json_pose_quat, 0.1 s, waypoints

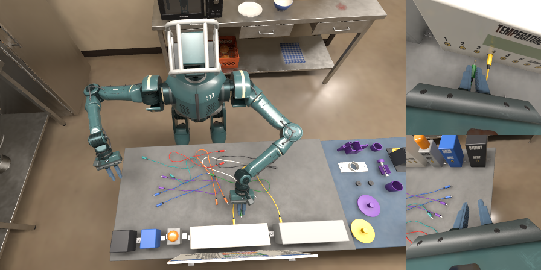R 412 -412 175, 61 19 -77, 29 -96 0, 23. L 594 188 63, 65 -1 -76, 1 -100 2, 11. Base. Camera 704 16 1159, -45 0 -89, 5 100 -2
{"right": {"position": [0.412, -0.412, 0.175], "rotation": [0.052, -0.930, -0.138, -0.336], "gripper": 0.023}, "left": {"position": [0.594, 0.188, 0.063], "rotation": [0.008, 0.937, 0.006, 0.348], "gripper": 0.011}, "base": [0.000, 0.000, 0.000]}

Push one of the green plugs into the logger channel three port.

{"right": {"position": [0.412, -0.412, 0.177], "rotation": [0.054, -0.930, -0.143, -0.335]}, "left": {"position": [0.605, 0.188, 0.057], "rotation": [0.011, 0.935, 0.001, 0.354], "gripper": 0.000}}
